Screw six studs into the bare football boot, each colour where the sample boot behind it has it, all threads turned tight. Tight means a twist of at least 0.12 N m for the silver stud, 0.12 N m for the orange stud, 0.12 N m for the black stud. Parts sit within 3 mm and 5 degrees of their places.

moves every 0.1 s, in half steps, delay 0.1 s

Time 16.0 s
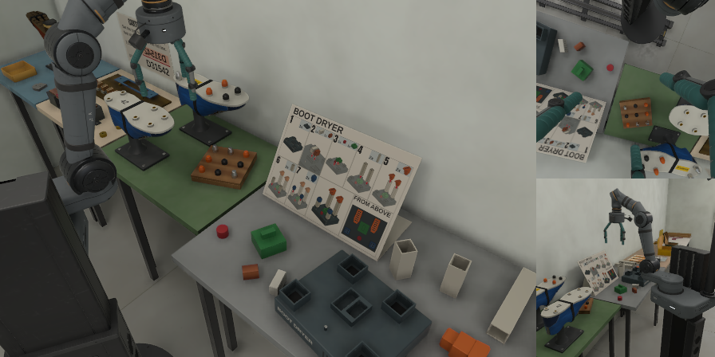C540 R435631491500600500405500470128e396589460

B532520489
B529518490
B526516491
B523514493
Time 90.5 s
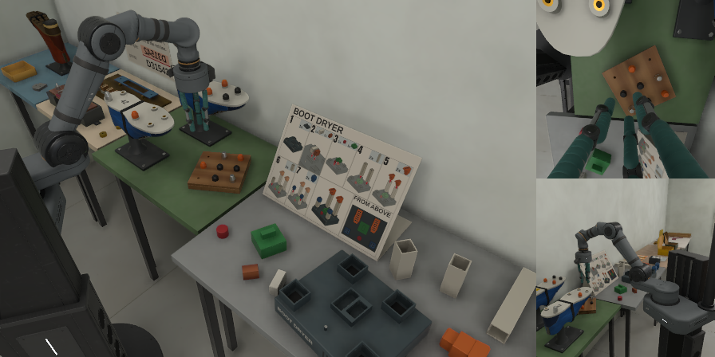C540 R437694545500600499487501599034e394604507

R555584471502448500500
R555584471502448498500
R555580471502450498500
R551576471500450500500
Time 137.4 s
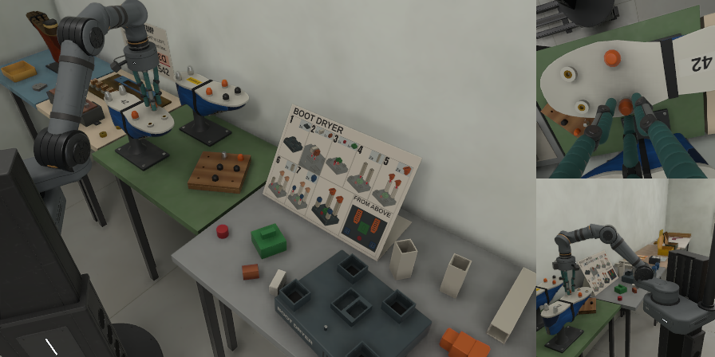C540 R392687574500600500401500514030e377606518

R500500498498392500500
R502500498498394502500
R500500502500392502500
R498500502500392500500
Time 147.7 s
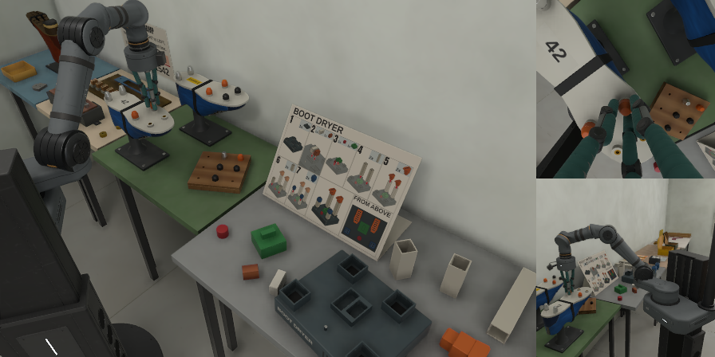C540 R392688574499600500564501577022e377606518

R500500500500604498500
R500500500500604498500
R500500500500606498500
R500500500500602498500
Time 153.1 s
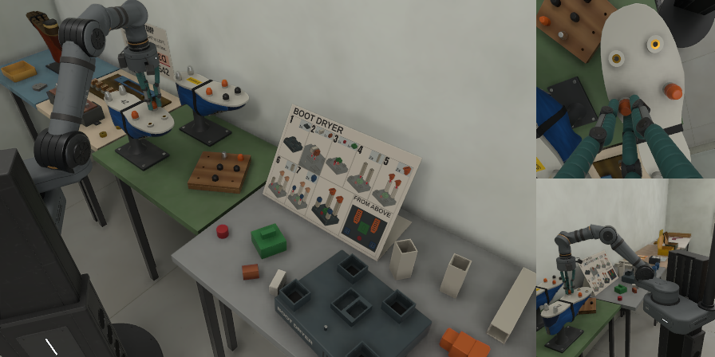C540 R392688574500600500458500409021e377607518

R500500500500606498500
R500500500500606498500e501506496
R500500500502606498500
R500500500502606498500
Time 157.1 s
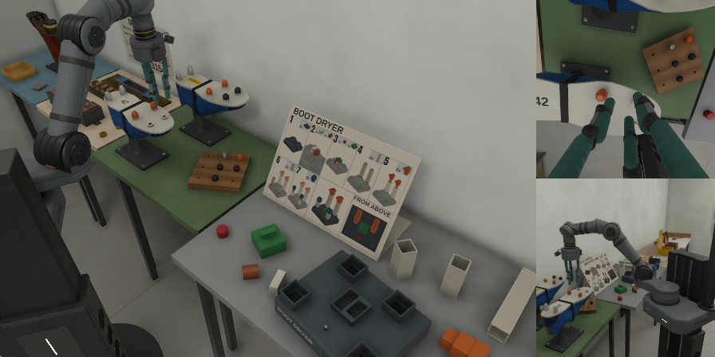C540 R404676565500600500598499522035e380603512

R580522439498414500500
R574542443500414500500
R566560450500414500500
R557574456500414500500
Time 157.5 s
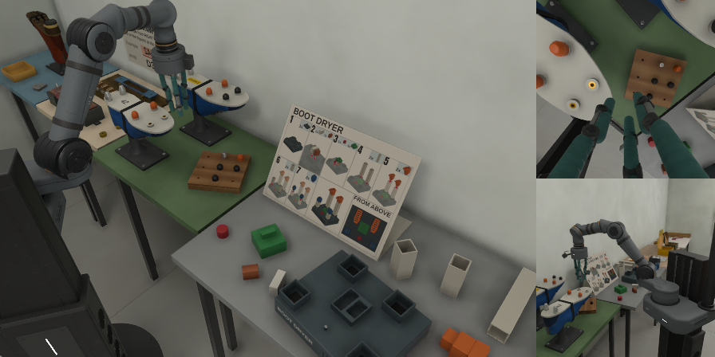C540 R421683552500600500564500577035e389603503

R546586464500414500500e537526482
R542590467500414500500e538532486
R542590467500414500500e536528495
R542590467500414500500e535526501
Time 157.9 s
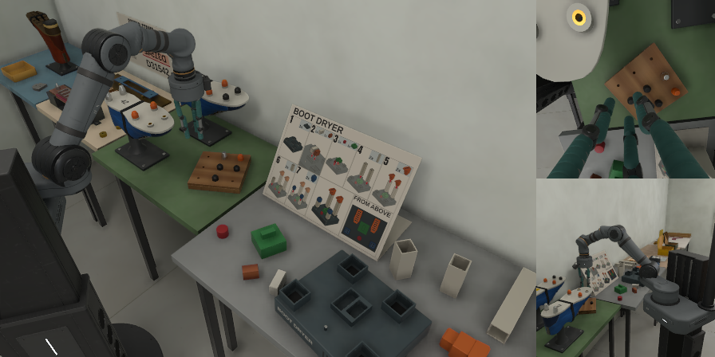C540 R432701544500600500505500600035e397608500

R541588470500414500500e535528503
R537582472502414500500e536530505
R530570476502414500500e531528504
R521558484500416500500
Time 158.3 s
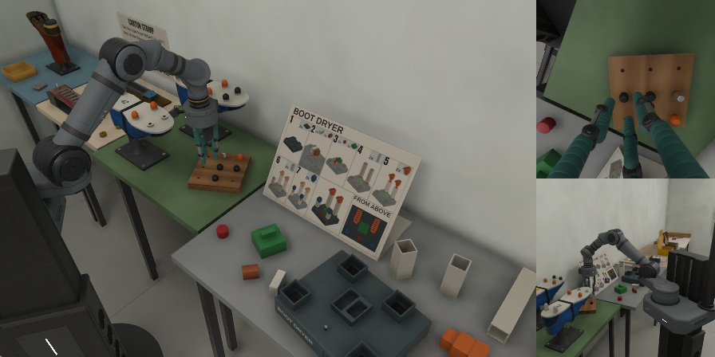C540 R440720538500600500444500583035e406615501

R513544491500426500500
R505532497500442500500
R502514500500468500500
hold
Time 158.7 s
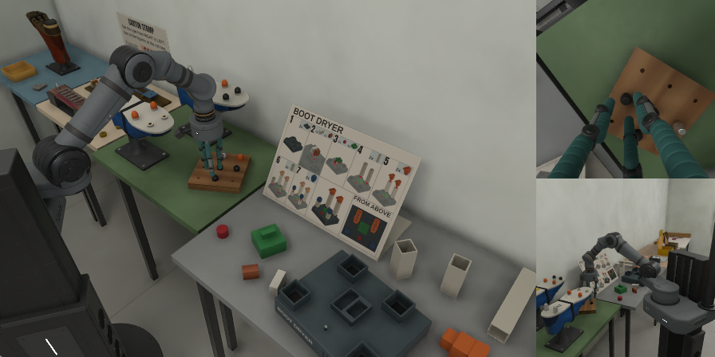C540 R443729536500600499411500546035e410620502

R500498500502498498500
hold
hold
R500510500
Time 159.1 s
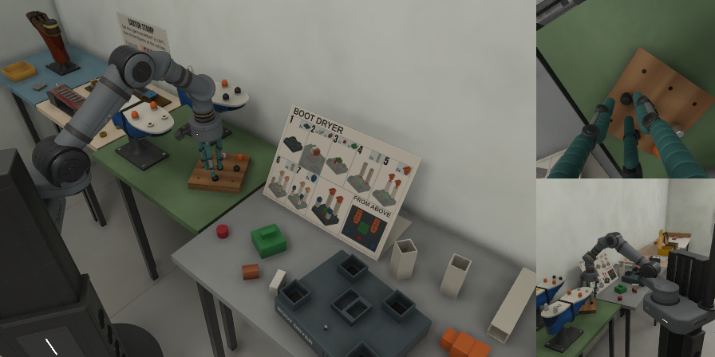C540 R443729536501600500410501544035e410620501

R502522502
R502528502
R502528502
R500526500
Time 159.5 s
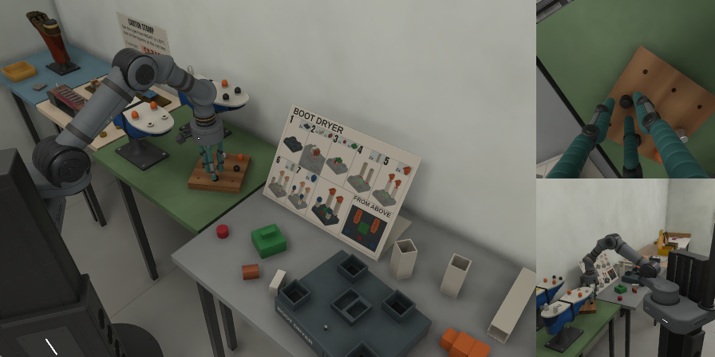C540 R443734536500600500410500544035e411623502

R500522500
R500516500
R500510500500500500484
R500506500
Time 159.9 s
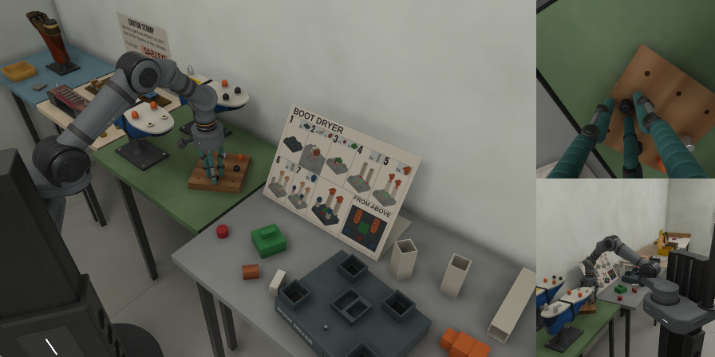C540 R443738536501600500410500544035e412625504

hold
hold
R500500500
hold
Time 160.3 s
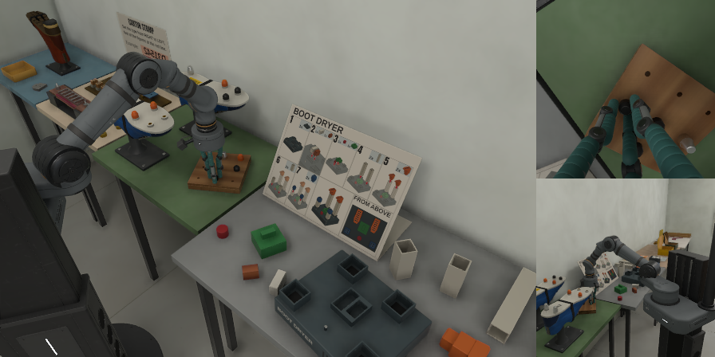C540 R443738536500600500410500544022e412626504

R500500500500500500495
R500498500
R500488500
R498474500500498500500
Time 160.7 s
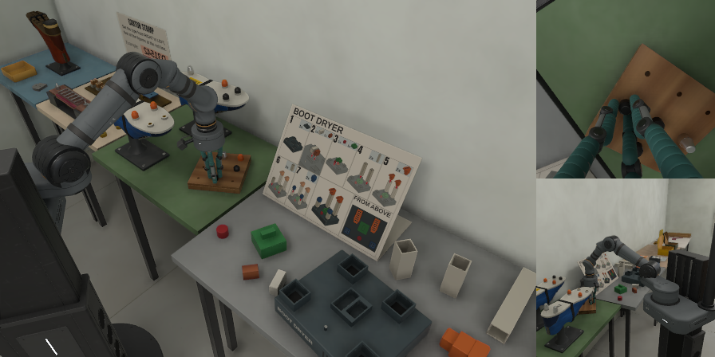C540 R443738536501600500410500544022e412626504

R492458502500480500500
R484444503498458502500
R471430508498438502500
R462422512498426500500
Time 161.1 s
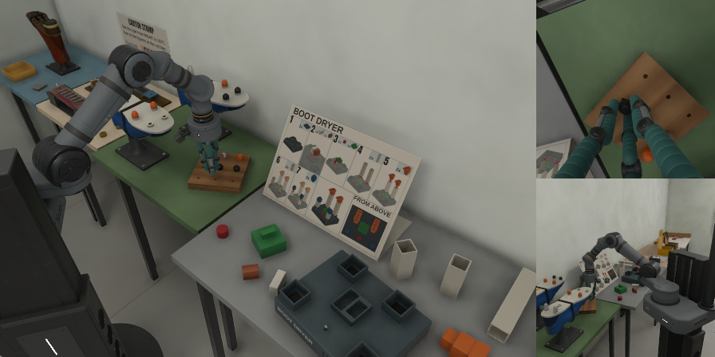C540 R441728537500600500403500524022e409620502

R455416511498422500500
R451412512498422502500
R452410514498422502500
R454412513498422502500
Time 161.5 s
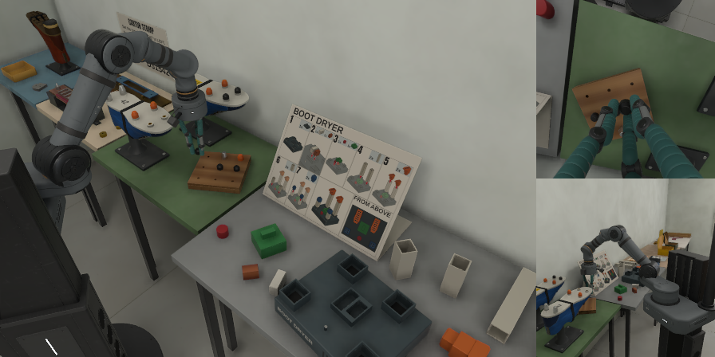C540 R431709539501600500406501466022e400609499

R451412512498422502500
R451412512498422502500
R446414515498420500500
R440422518498422500500
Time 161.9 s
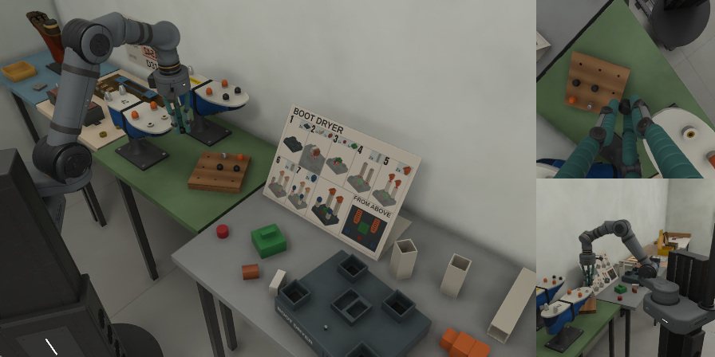C540 R421690542500600500441501419022e390600495

R429438520498422502500
R419454524498422502500
R423474521498420500500
R432490517498424500500
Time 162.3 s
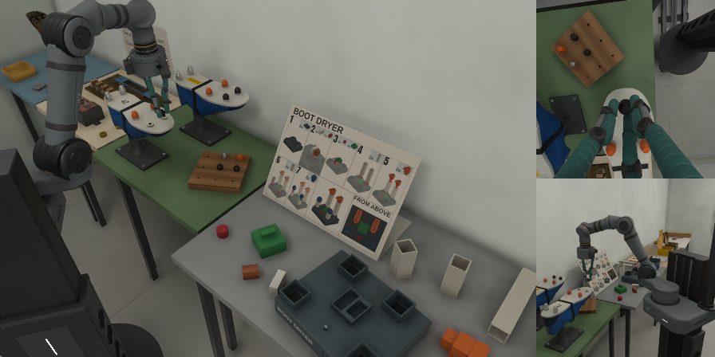C540 R405677546500600500497500400022e381595493

R450498514500434502500
R465500511500448502500
R483500505500470502500
R494500501
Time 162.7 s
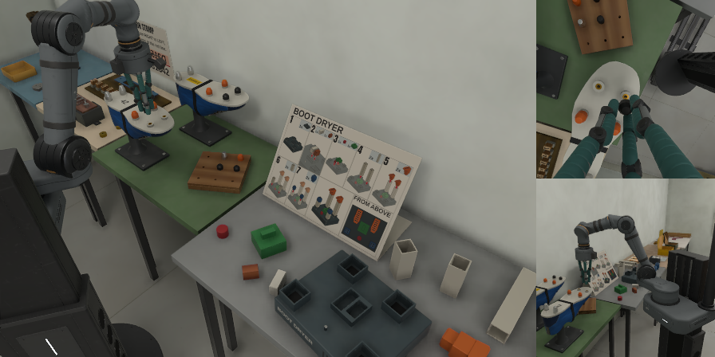C540 R395677549500600500541500409022e376594493

hold
R500500500500500500500
R500502500500498500500
R500510500500494500500
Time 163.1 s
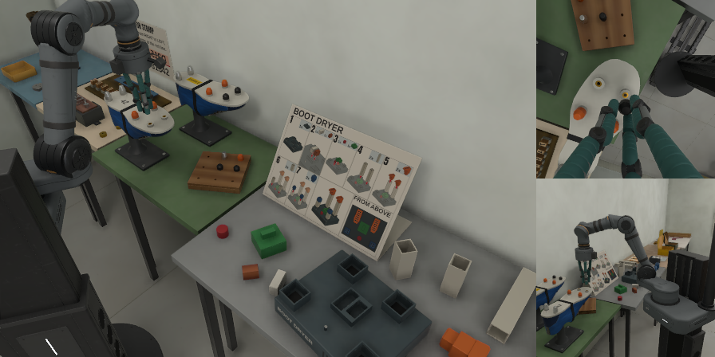C540 R394676549500600500542500409022e375594493

R500518500500488500500
R500524500500484500500
R502526500500484500500
R502526500500486500500
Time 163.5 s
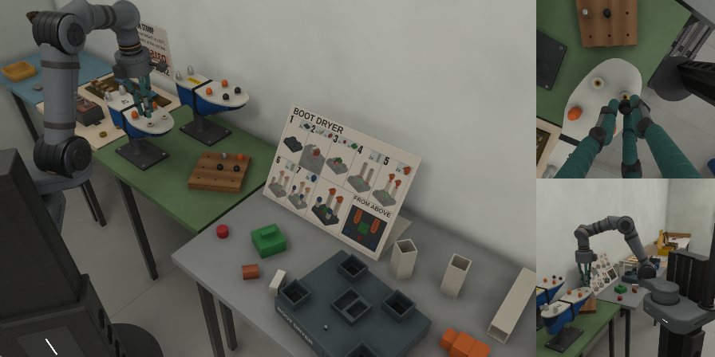C540 R394681549500600500551500414022e376594494

R500526500500486500500
R500522500
R500516500
R500512500
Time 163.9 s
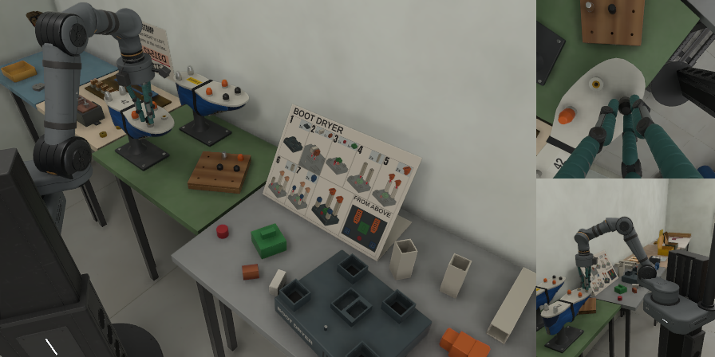C540 R395686549500600500557500418022e377595495

R500508498
R500504500
hold
hold
R500502498500536500500e504506497
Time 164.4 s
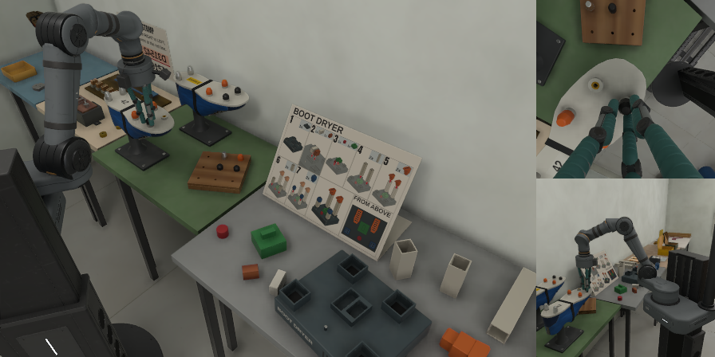C540 R395687549500600500557500418022e377595495

R500502498500574500500
R500502500500596500500
R500502500498606500500
R500502500500610500500
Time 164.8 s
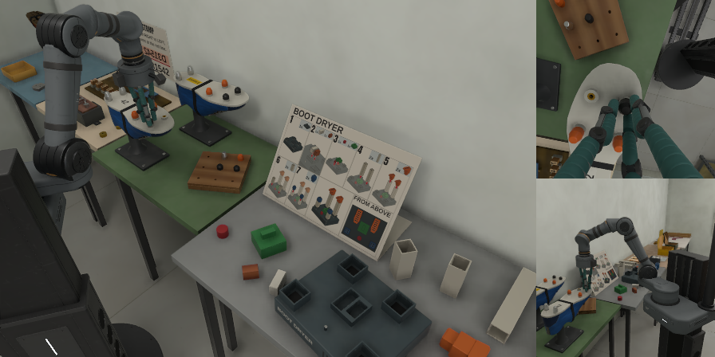C540 R395687549500600500515500401022e377596495

R500502500500610498500
R500502500500610498500
R500502500500612500500
R500502500500610500500e502502502
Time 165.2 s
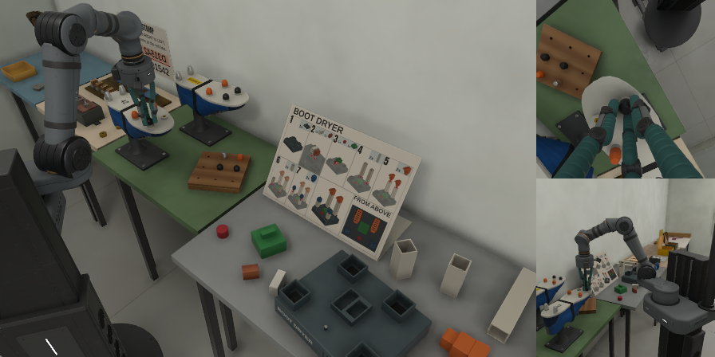C540 R395687549500600500438500422022e376595495

R500502500500610500500
R500502500500610500500
R500502500500610500500
R500502500500610498500
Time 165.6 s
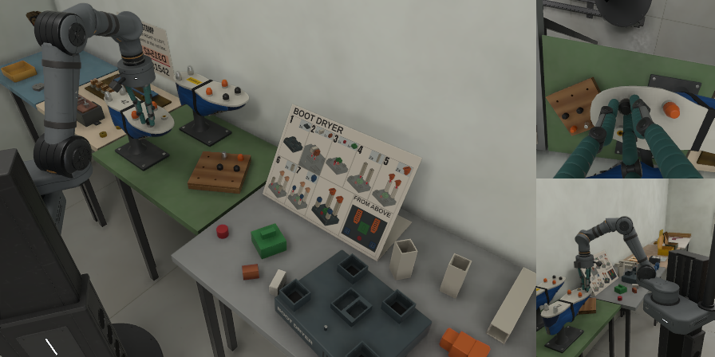C540 R395687549500600500400500493022e376595496

R500502500500610500500
R500502500500610500500
R500502500500610498500
R500502500500610498500e500500502
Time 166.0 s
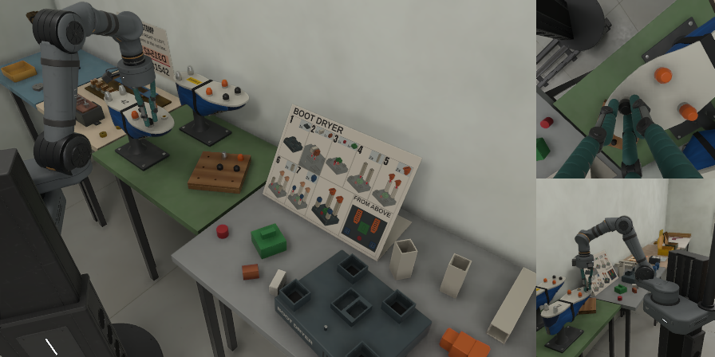C540 R395687549500600500427500569022e375594496

R500502500500610500500
R500502500500610500500
R500502500500610498500
R500502500500610498500
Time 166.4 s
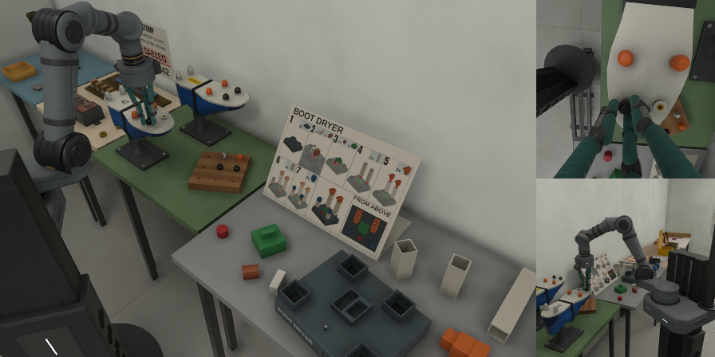C540 R394687549500600500502500600022e375593497

R500502500500610500500
R500502500498610500500
R500502500498610498500
R500502500500610498500e496500503
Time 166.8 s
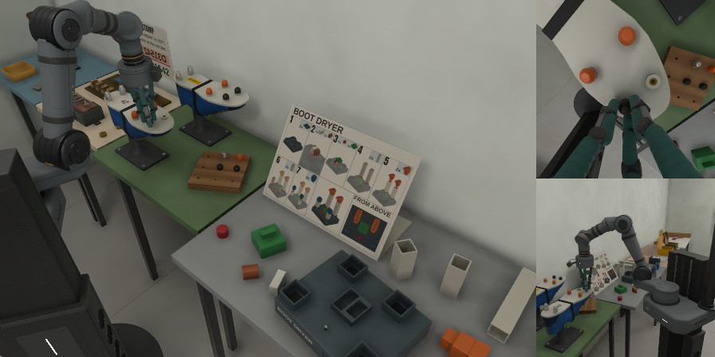C540 R395687549500600500575500566022e373593498

R500502500500610500500
R500502500500610500500
R500502500498606498500
R500502500498588498500
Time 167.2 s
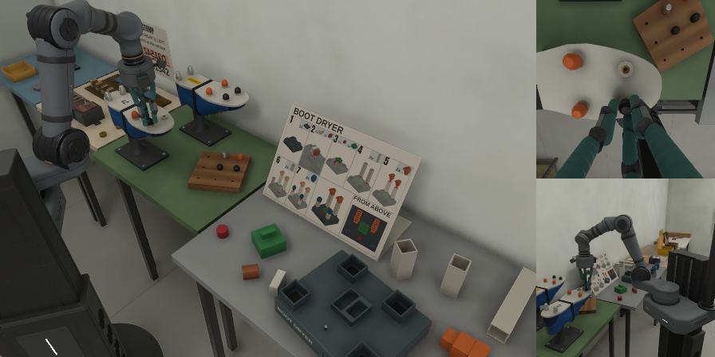C540 R395687549500600501599500490022e372592498

R500502500500566500500
R500502500500536500500
hold
hold
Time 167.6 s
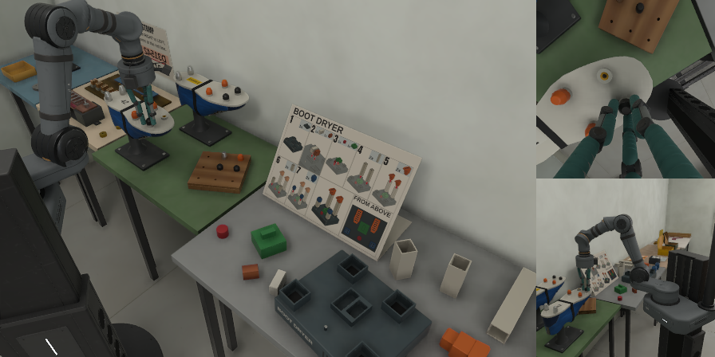C540 R395687549500600500582500443022e370592500

R500500500500500500500
hold
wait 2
R500500502500500500510
R500500502500500500508
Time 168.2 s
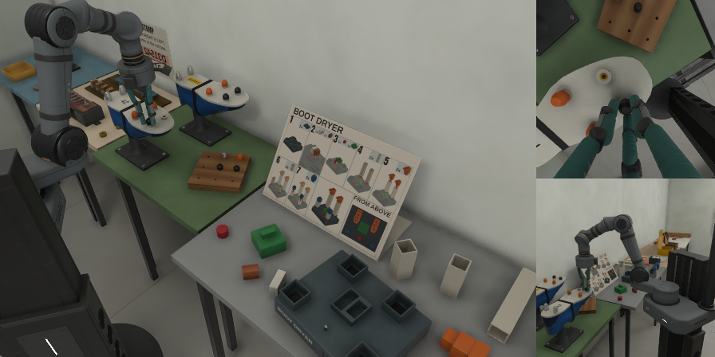C540 R395687549500600500582500442022e370592499

hold
hold
R500500500500496500500
R500500498500468500500
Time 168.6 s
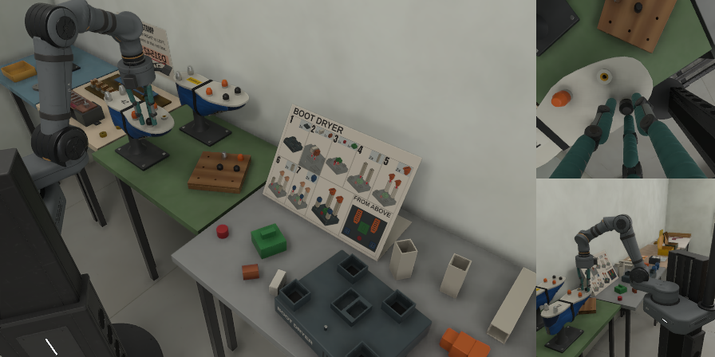C540 R395687549500600500582500442030e370592500

R500502498500436500500
R500502498500412500500
R500500500500400500500
R500500500500394500500
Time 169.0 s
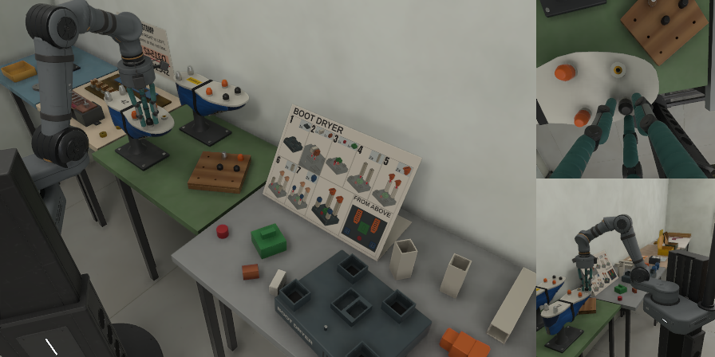C540 R394688549500600500600500490030e371592499

R500500500498394500500
R500500500498394500500
R500500500500392502500
R500500500500392502500e512504489
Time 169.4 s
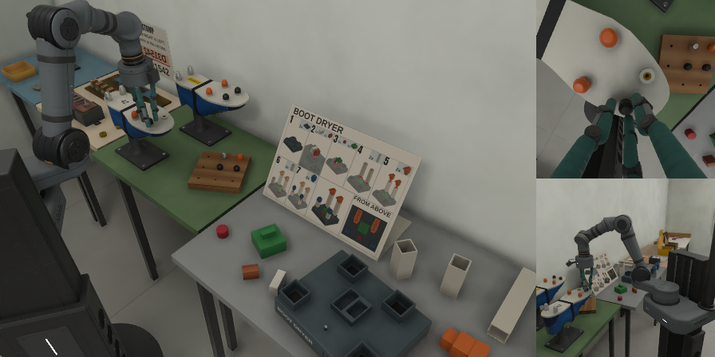C540 R394688549500600499576500565030e372593499

R502500500500394500500
R502500500500394500500
R500500502500394502500
R498500500500394502500
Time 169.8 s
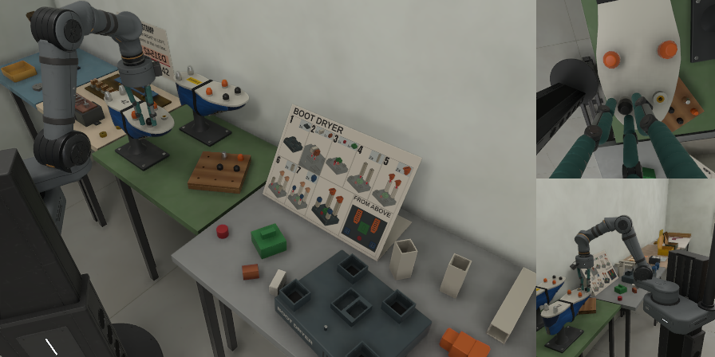C540 R395688549500600500507500600030e374593497

R500500498500394502500
R500500500500392500500
R500500500500392500500
R500500502498394500500
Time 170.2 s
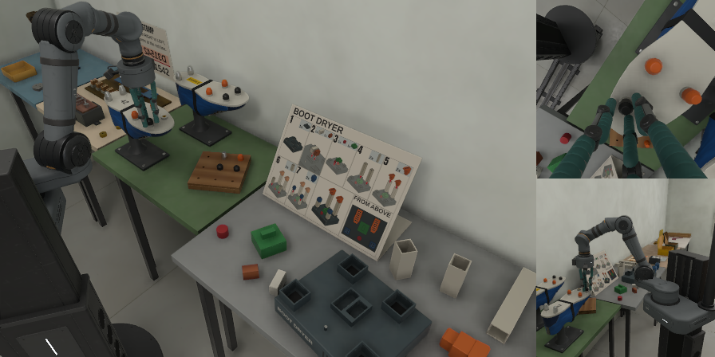C540 R394688549500600500433500574030e375594497

R502500500498394500500
R500500500500392502500
R500500500500394502500e509506494
R500500500500394500500
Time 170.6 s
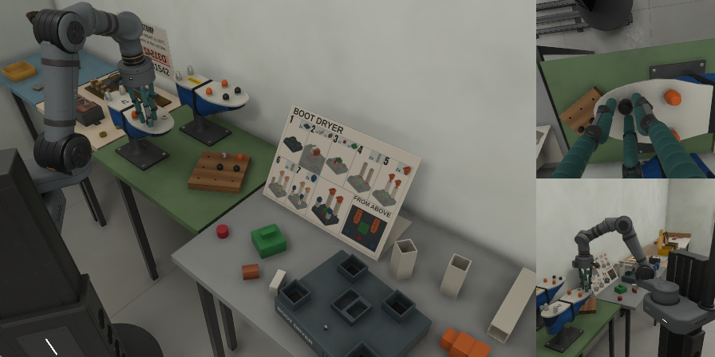C540 R394688549500600500400500502030e375594496

R500500498500394500500
R500500500500392500500
R500500500498394500500
R500500500498394500500
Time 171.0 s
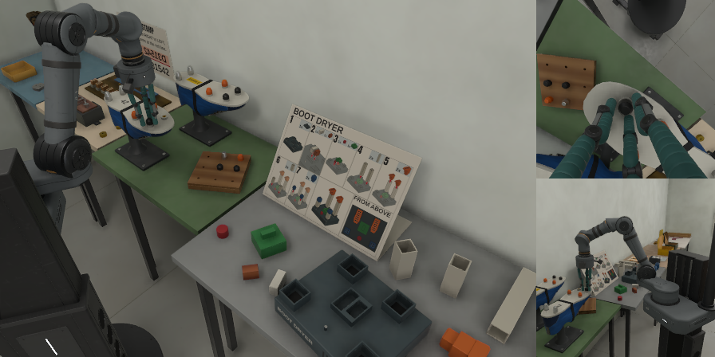C540 R395687549500600500429500430030e376595495

R500500502500396500488
R500500500500428500500
R500500500500466500500
R500500500
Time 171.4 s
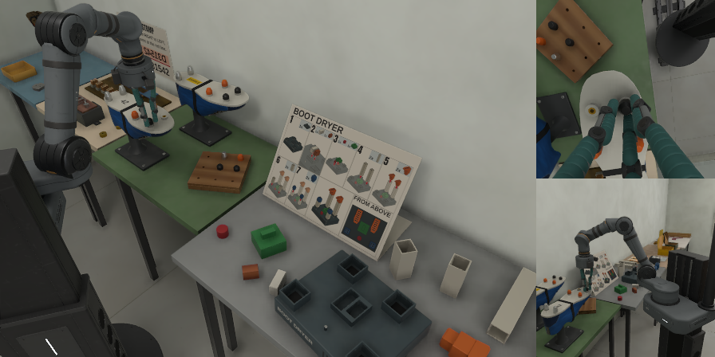C540 R395688549500600500483500401023e376595495

R500500500500498500500
hold
hold
R500500500500534500500
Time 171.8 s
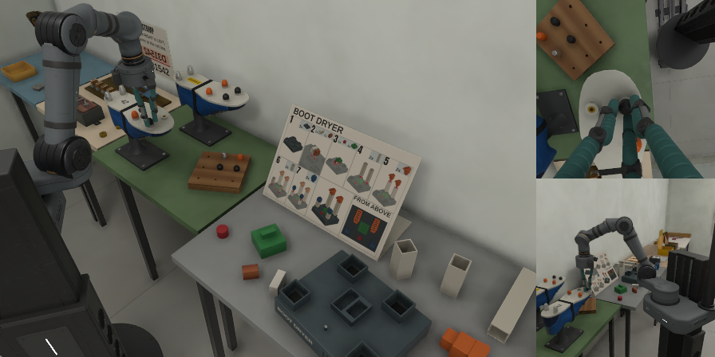C540 R395688549500600500486500401022e376595495

R500500500500570500500
R500500500500590500500e502504500
R500500500500598500500
R500500500500602500500
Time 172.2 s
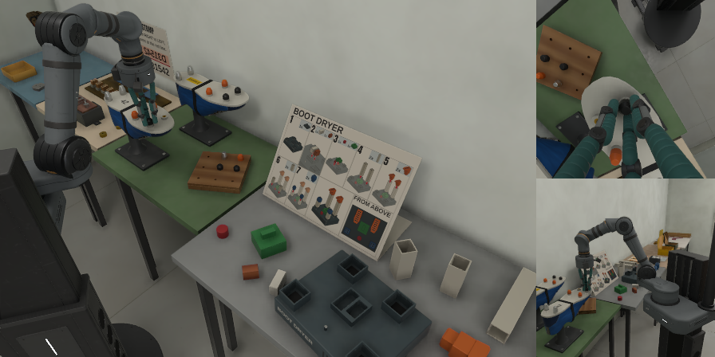C540 R395688549500600500438500422022e376595496

R500500500500602500500
R500500500500604500500
R500500500502604500500
R500500500500602498500
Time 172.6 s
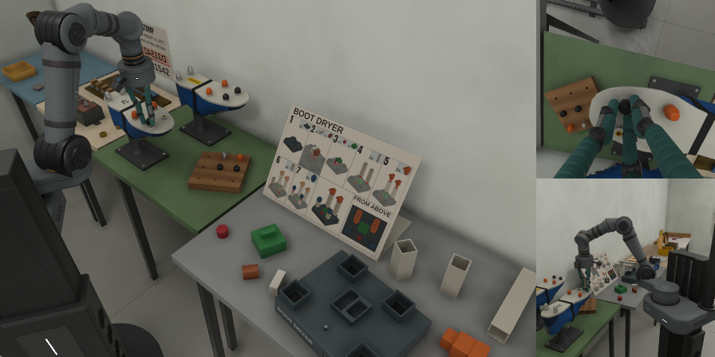C540 R395688549500600500401500487022e376595496

R500500500500602498500
R500500500502602500500e502498498
R500500500502602500500
R500500500500602498500
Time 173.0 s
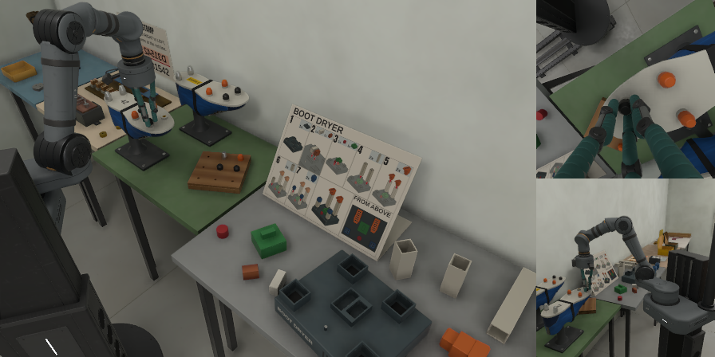C540 R395688549500600500420500560022e375594496

R500500500500602498500
R500500500500604498500
R500500500500602498500
R500500500500602498500
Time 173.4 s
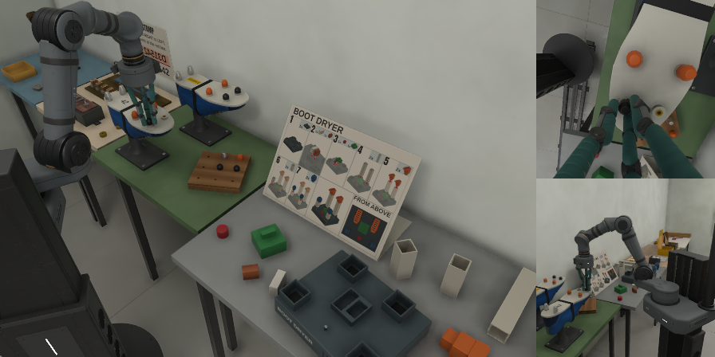C540 R395688549500600500485500599022e374594497

R500500500500602498500e498500498
R500500500500602498500
R500500500500602498500
R500500500500604498500
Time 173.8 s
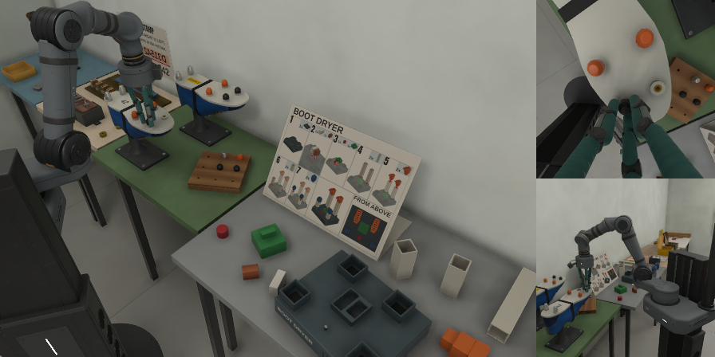C540 R395688549499600500557500582022e374593498

R500500500500604498500
R500500500500602498500
R500500500500602498500
R500500500500602498500e496498503
